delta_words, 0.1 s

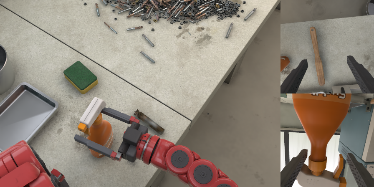R -125 741 364, -91 0 42, -42 0 -91, 80. L -180 701 153, 0 100 0, -58 0 -81, 80. Camera 907, 0 86 52, 100 0 0

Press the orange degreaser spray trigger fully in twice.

R near 1 L right 0 tipaway 0
